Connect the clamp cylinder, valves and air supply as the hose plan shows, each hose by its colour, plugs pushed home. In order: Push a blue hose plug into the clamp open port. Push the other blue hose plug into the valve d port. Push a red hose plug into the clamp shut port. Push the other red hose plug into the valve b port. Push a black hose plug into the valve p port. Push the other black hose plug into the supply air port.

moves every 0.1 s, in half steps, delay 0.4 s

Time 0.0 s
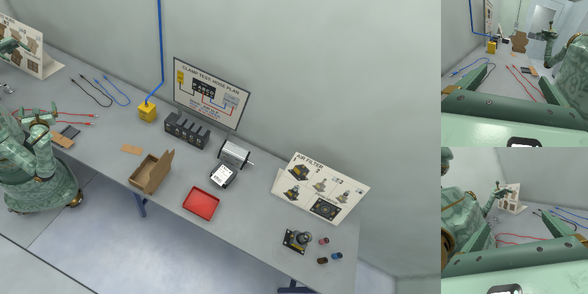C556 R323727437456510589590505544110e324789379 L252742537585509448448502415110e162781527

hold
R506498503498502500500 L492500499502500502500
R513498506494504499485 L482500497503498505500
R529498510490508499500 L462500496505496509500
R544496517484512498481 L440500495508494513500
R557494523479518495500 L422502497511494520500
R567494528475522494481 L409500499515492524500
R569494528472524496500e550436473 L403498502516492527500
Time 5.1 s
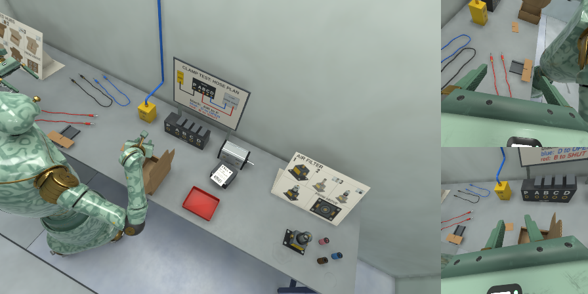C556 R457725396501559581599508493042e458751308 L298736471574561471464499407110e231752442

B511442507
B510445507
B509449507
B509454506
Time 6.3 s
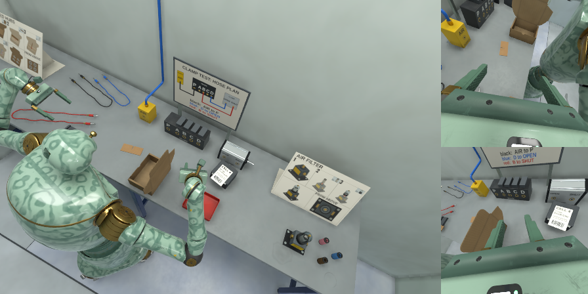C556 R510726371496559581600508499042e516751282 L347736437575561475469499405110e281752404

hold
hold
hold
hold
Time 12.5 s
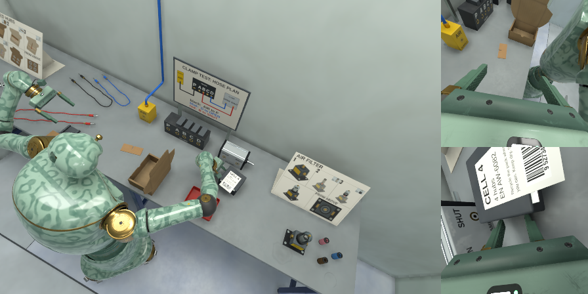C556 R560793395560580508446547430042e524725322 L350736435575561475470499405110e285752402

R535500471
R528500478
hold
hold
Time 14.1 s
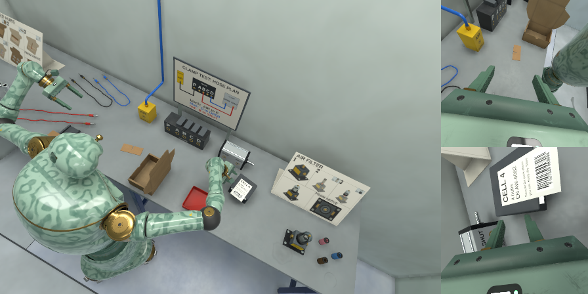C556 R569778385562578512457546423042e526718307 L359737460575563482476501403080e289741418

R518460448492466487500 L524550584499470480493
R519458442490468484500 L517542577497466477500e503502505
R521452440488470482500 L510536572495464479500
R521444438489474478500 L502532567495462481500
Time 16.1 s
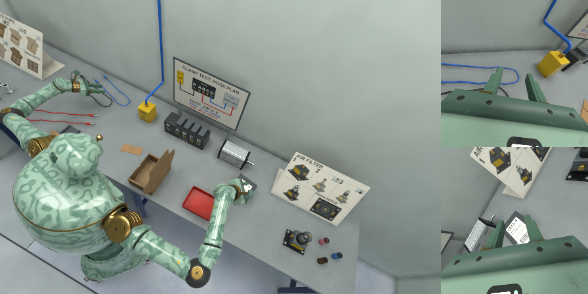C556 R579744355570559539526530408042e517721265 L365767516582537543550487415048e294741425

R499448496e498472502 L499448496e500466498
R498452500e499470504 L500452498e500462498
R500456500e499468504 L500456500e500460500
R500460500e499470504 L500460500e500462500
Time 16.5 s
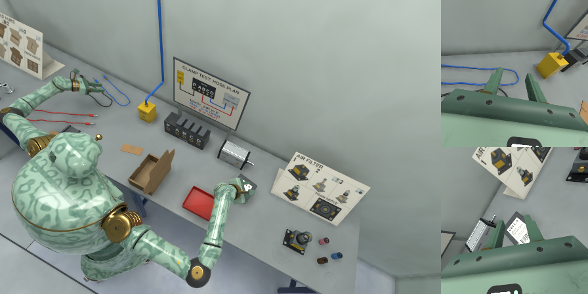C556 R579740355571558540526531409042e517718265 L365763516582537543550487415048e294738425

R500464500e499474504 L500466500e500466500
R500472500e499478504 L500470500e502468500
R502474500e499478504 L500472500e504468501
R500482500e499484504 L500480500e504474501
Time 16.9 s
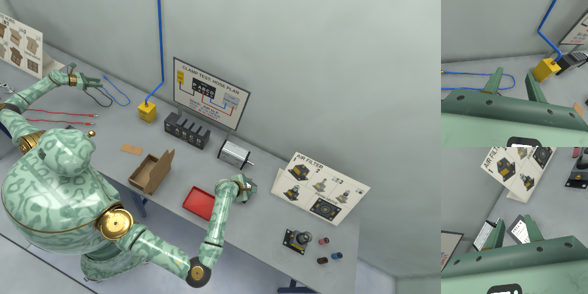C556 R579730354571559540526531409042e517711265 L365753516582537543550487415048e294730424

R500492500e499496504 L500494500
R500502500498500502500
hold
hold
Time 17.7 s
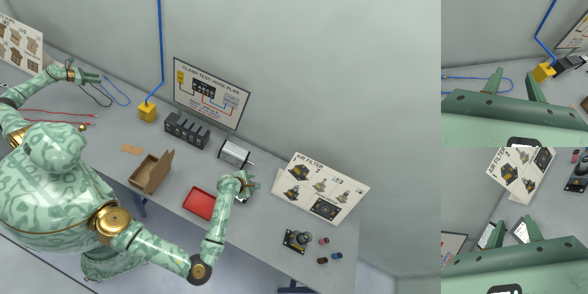C556 R579724355570560539526530408042e517707266 L365747516582537543550487415048e294723425

B495520481
B494527475
B493533469
B491539464
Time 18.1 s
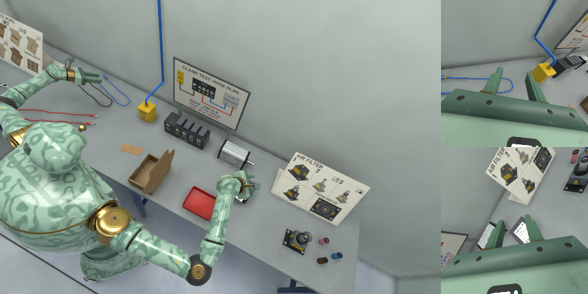C556 R578724353571560538524530408042e513707266 L366747517583537542549487414048e294723427

B490543460
B490547457
B490549455
B490550454
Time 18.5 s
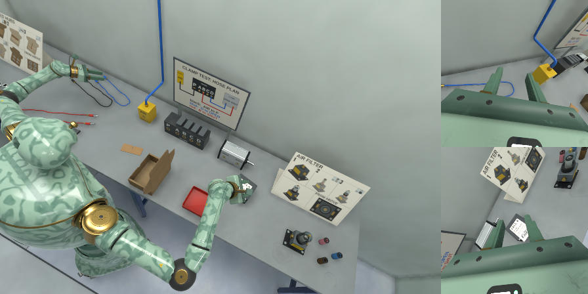C556 R569724344573560533517530406042e495707261 L370747524586537535543487410048e291723441

B490550455
B490548456
B491545458
B491542461
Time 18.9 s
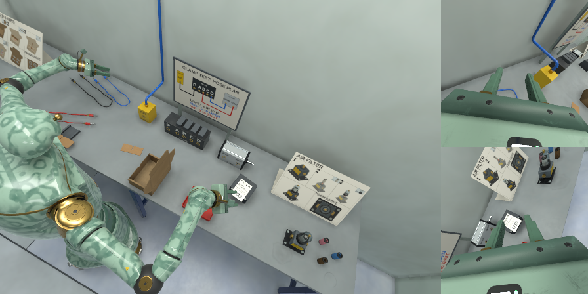C556 R552723331577559524506530405042e468707258 L377747534590537524531487406048e288723463

B492538466
B493532471
B494525477
B496518484
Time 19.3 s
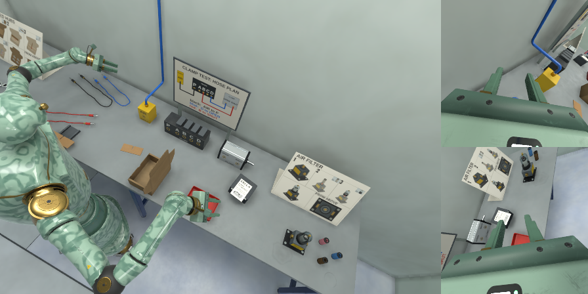C556 R531723319579559513492530405042e442707258 L387747545592537512517487402048e289723484

B498510491
hold
hold
hold
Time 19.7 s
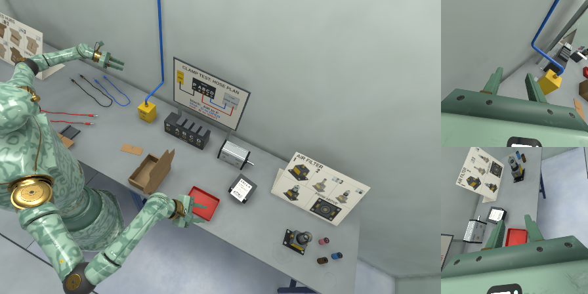C556 R521723315580559507486530406042e427707260 L392747550593537505511487401048e290723495

hold
hold
hold
hold
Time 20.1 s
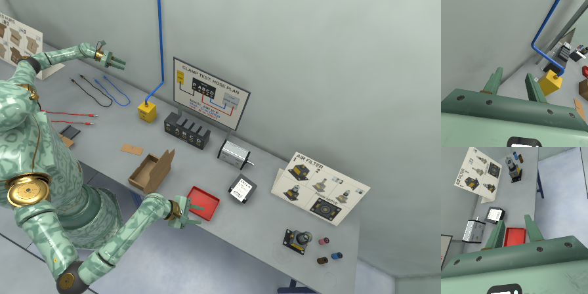C556 R520724314580560506485530406042e426707260 L393747550593537505510487401048e290723496

L498508500500496500500
L493520503500490498500
L487538506501482496500
L480552511503474496500
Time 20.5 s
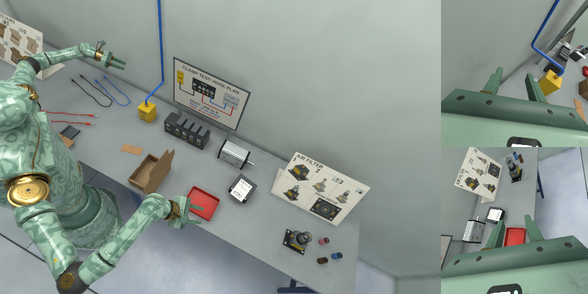C556 R520723314580559506485530406042e426707260 L393747550593537505510487401048e290723496

L473564516503468494500
L467568519503464494500
L462570523503462494500
L460566524501462496500
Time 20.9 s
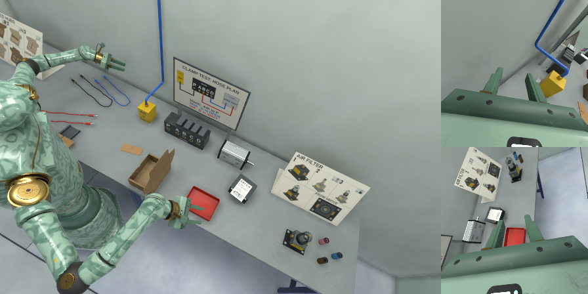C556 R520723314580559506485530406042e426707260 L391754551592535516522487403048e287728493

L460560524498464498500
L460554524498464498500
L464546525500466498500
L464540523498468500500
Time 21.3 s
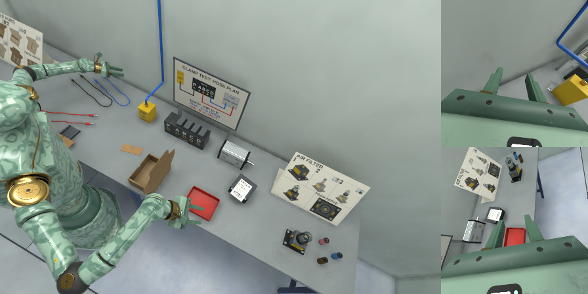C556 R520723314580559506485530406042e426707260 L384767556587532538543487411048e282735488

L466534523498468500500
L469528522498466502500
L470522522496466501500
L471520520496466501500
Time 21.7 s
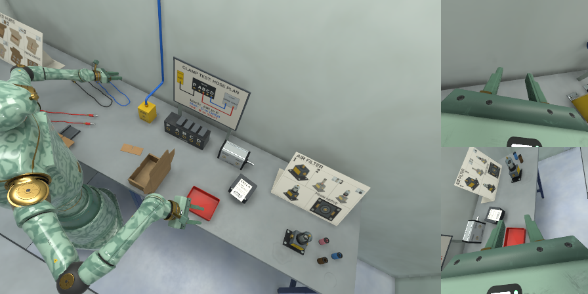C556 R520723314580559506485530406042e426707260 L377778561576531557563485424048e283729491

L473516516493464503500
L478512513493462503500
L480506511493462503500
L483504508493464503500
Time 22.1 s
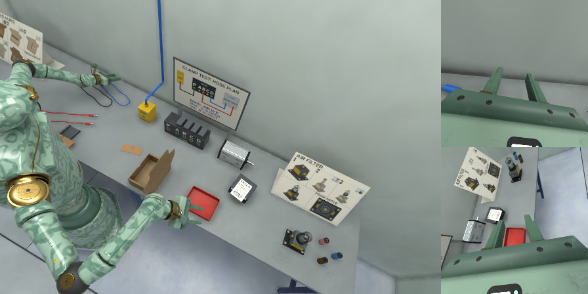C556 R520723314580559506485530406042e426707260 L370784565560533573580483442048e286727493

L485502506491464505500
L485500504491462505500
L488498502491462505500
L488496500491462505500
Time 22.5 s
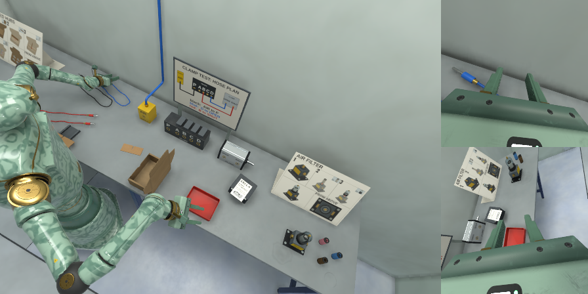C556 R520723314580559506485530406042e426707260 L365786568538538584592483466048e288730493

L488496500491464505500
L488496498491464505500
L490496497491462505500
L491494495490462502500
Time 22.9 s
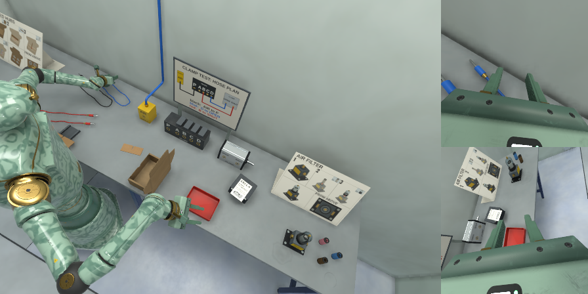C556 R520723314580559506485530406042e426707260 L363786569514544589599484493048e294738492

L491494495490464502500
L489496494490464502500
L489498494490464502500
L491498495490464502500
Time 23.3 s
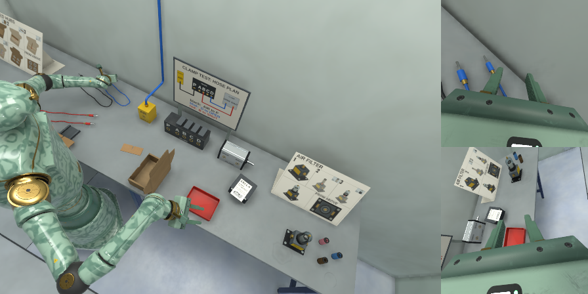C556 R520723314580559506485530406042e426707260 L360786568489551585597488520048e303747490

L491498493490462502500
L493498493488464502500
L493498493490468501500
L493498493492472501500
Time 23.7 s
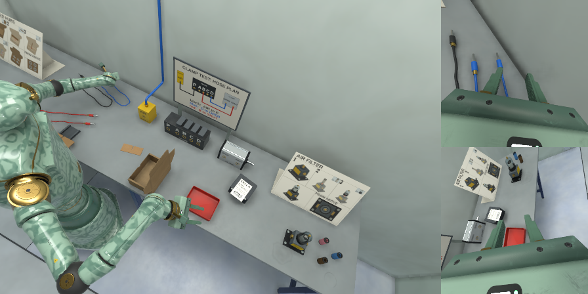C556 R520723314580559506485530406042e426707260 L358785567467557575589492545048e316753488

L495500495494478501500
L498498498496486501500
L498498498498494500500
hold
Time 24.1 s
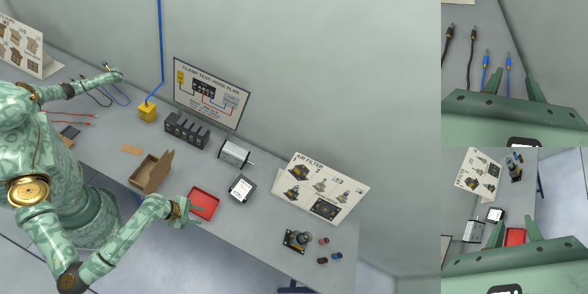C556 R520723314580559506485530406042e426707260 L357785566450563560575498566048e329753487

hold
hold
hold
hold
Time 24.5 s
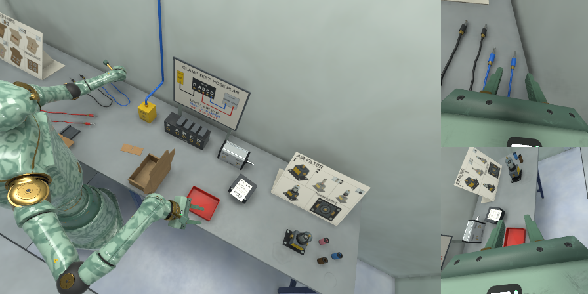C556 R520723314580560506485530406042e426707260 L356785565445564553569500572048e333752487

hold
L498498502
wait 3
L493508507500498500495
L482516515500498500490
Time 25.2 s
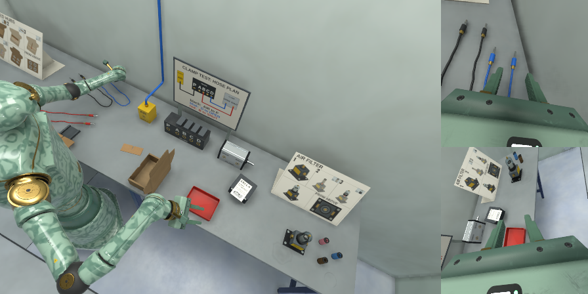C556 R520723314580559506485530406042e426707260 L356785565445564553569500572048e333752487

L468526526
L461534533
L461538535500498500500
L467536530
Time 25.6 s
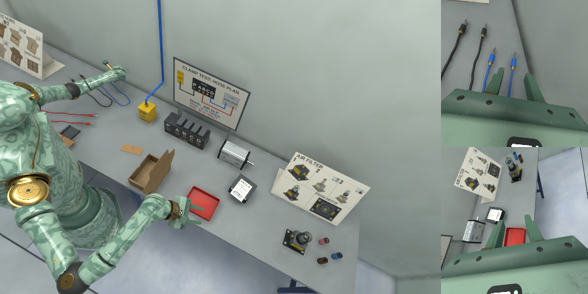C556 R520723314580559506485530406042e426707260 L355787567444564553569500573038e332751488

L477532519
L486526510500502500497
L493520505
L497514504
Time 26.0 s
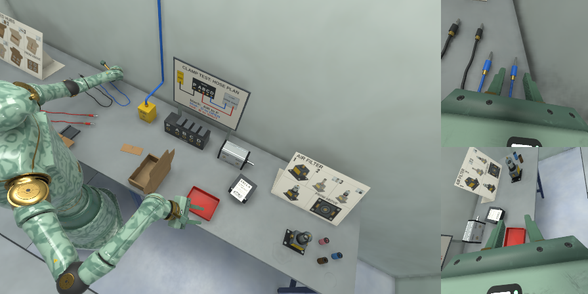C556 R520723314580559506485530406042e426707260 L347795574443564552568500574038e332748490

hold
L498504502
hold
hold
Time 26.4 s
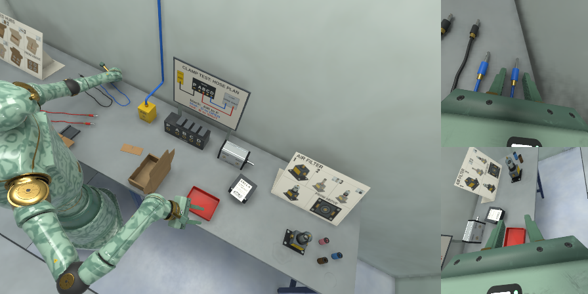C556 R520723314580559506485530406042e426707260 L345799575443564552568500573035e333748491

L498504502500500500465
hold
hold
hold
L498496498
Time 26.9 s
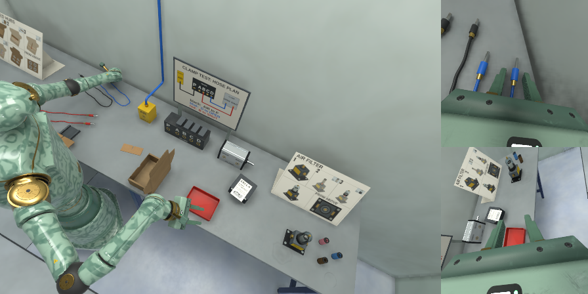C556 R520724314580559507485530406042e426707260 L345799575444564553568500573032e333748491

L498484498
L500460498
L503434494502504498500
L506416489504508499500
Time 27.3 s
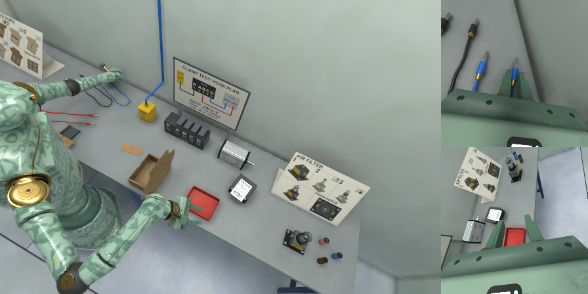C556 R520724314580560506485530406042e426707260 L345799576444564553568500573013e333748490

L511404483506512499500
L520400477510516499500
L527398468512520502500e466504497
L536402461514524504500e474504496
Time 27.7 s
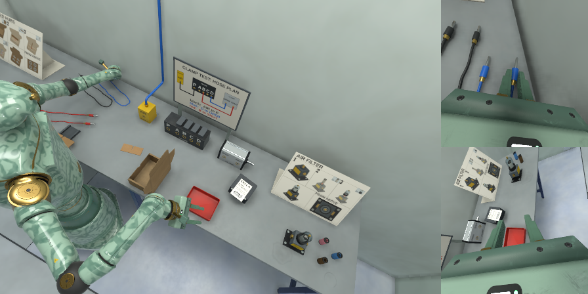C556 R520723314580560507485530406042e426707260 L346789575446564555570499571013e326749491

L545406456515526506500e482504497
L551412453515530506500e490506497
L558416452515532506500e496502499
L564420453516534504500
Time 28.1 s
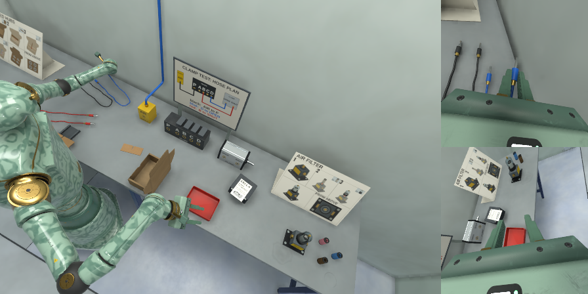C556 R520723314580559506485530406042e426707260 L350768569454559566579494561013e318750490

L570426454516534504500
L573430454514536502500
L577434455514536502500
L580436453514536502500
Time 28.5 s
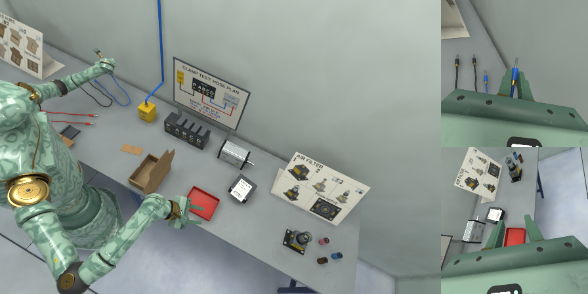C556 R520723314580560506485530406042e426707260 L361750559468549581591492542013e317750490

L582438453512538502500
L586440454510538499500
L588440454508538499500
L590442455506540501500
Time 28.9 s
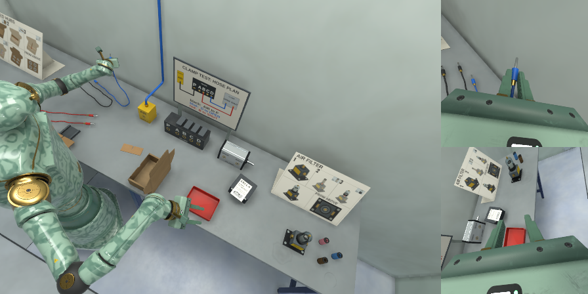C556 R520723314580559506485530406042e426707260 L377736550488539591598491517013e320748492

L590442455506542501500
L588444454504540501500
L588446454502540500500
L585446456498540502500
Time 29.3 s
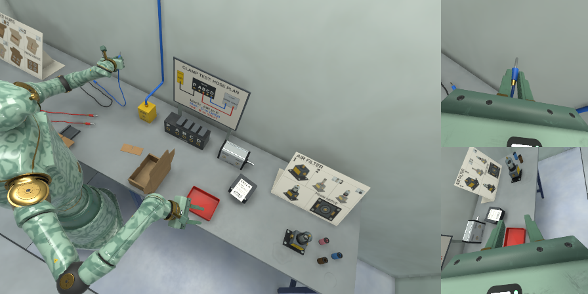C556 R520723314580559506485530406042e426707260 L394723540513533594599491490013e327743494

L581446459495540503500
L577446459495540505500
L571446460493538507500
L564446461490536511500
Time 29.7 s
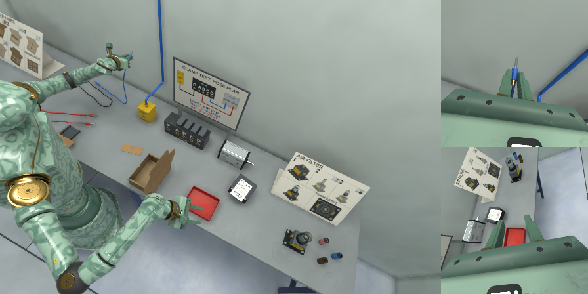C556 R520723314580559506485530406042e426707260 L412712531537531587593493463013e336737496

L556448464488536512500
L545450466487534516500
L537450469485532518500
L526450472485528520500
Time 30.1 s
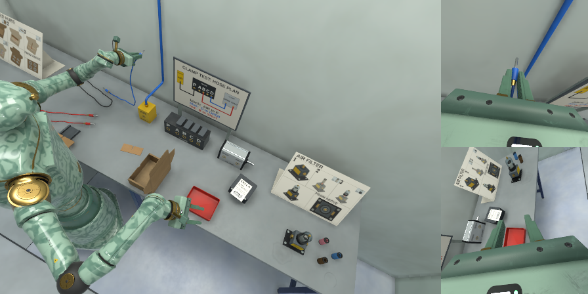C556 R520723314580559506485530406042e426707260 L428701523557537573580495440013e347729496

L518454474487524518500
L511464479492520515500
L506474487494514511500
L501484492495508505500
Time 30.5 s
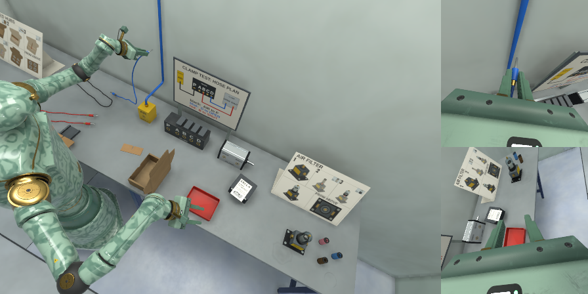C556 R520723314580559506485530406042e426707260 L437691516567551554564498423013e357718495

hold
hold
hold
hold
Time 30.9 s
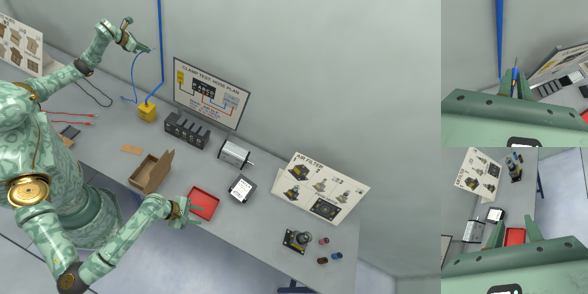C556 R520723314580559506485530406042e426707260 L439684512567561542554499416013e361710493

L500500500500500502500
hold
hold
L498498500
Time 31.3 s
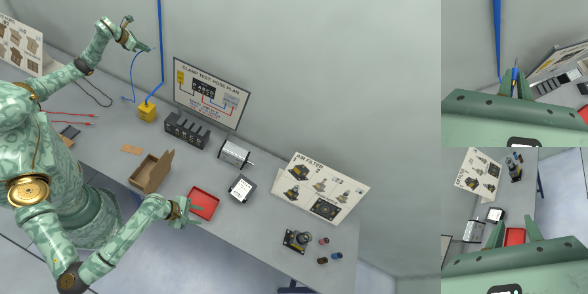C556 R520723314580559506485530406042e426707260 L439684512567561541553498415013e361710493

hold
hold
hold
hold
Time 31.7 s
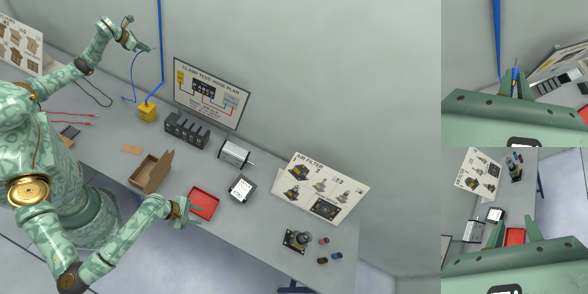C556 R520723314580559506485530406042e426707260 L439684512567562541553499415013e361710493

hold
hold
hold
hold
hold
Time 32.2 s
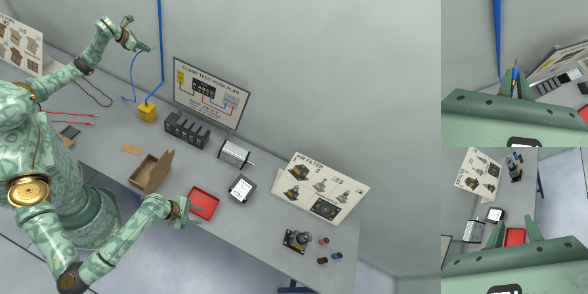C556 R520723314580559506485530406042e426707260 L439684512567562541553499415013e361710493

hold
B501496501
B503492503
B504487505
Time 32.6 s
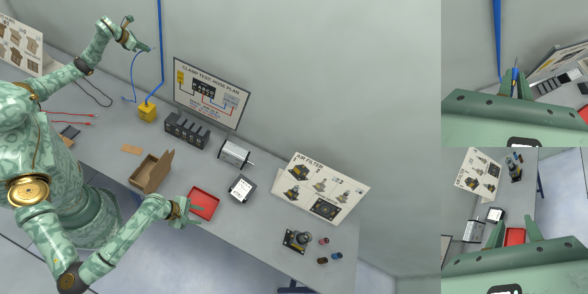C556 R520723314580559506485530406042e426707260 L439684512567562541553499415013e361710493

B505483506
B507479508
B509475509
B510470511
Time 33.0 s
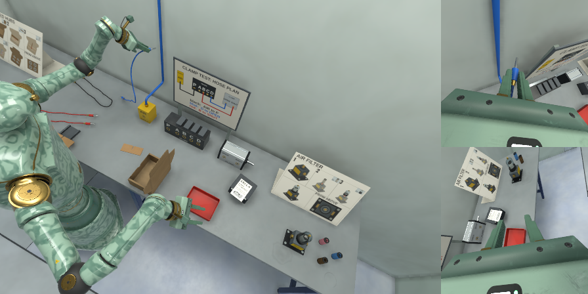C556 R522723313580559507486530406042e429707258 L440684511567562541554499416013e362710491

B511466512
B512462514
B514459515
B515455516
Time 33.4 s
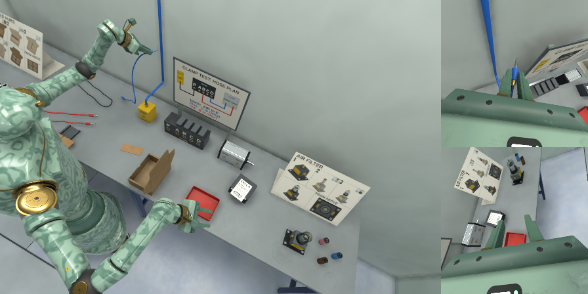C556 R531723311580559509488530405042e440707253 L444684506566562543556499417013e367710484

B516451518
B518448519
B519445520
B520442521
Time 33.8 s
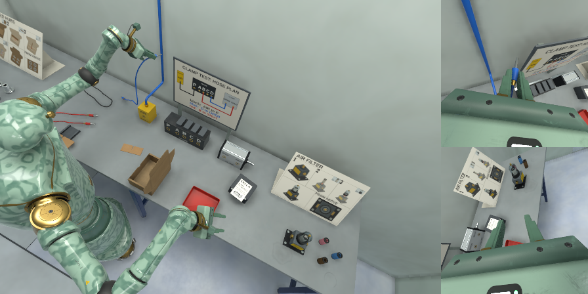C556 R549723306579559513493530405042e457707245 L452684497563562546560499420013e374710473

B520440522
B521437523
B522435524
B524433525
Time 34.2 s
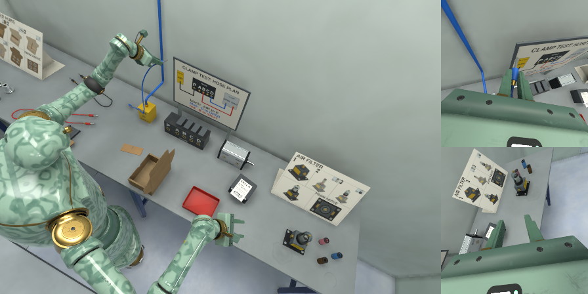C556 R567723302579559517498530405042e482707236 L460684487561562550564499423013e385710458

B524431525
B524429525
B524428526
B525428527
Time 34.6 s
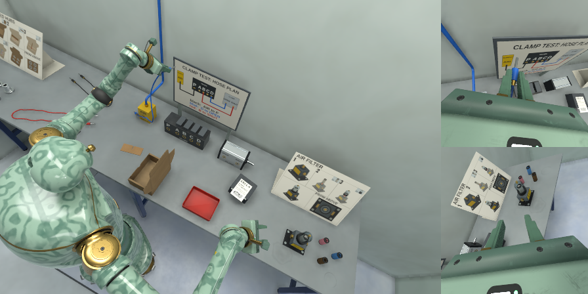C556 R591723298577559523504530405042e511707226 L472684476557562554569499428013e400710441

B526427527
B526426526
B525426527
B525426527
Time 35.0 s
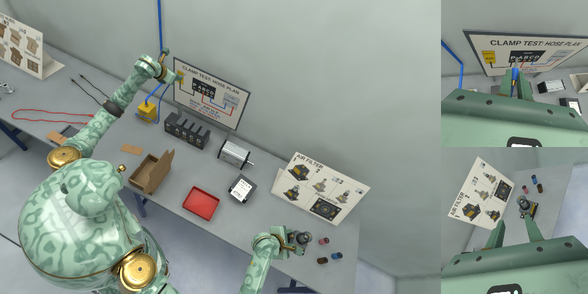C556 R619723296575559529512530405042e544707218 L486684464553562558574499433013e417710424

B526426527
B525427526
B525428526
B525429526
